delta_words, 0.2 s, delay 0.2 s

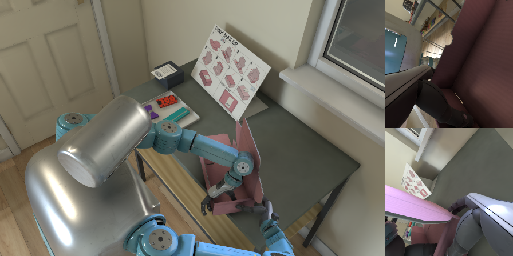R 198 1112 668, -76 2 65, 60 43 68, 83, tips -11 1 120, 21 98 125, 5 100 125. L 106 1145 636, 18 92 -34, 98 -17 7, 91, tips 26 4 124, 22 -90 125, 4 -113 124. Base. Camera 1173, 0 74 67, 100 0 0

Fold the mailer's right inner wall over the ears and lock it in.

R left 10 down 3 away 5 tipnear 1 ccw 2 tipright 8 close 11t532500506i500500500m497491501 L right 1 down 2 near 3 tipnear 1 cw 1 close 3t493500501i500505500m500501499 B500500500
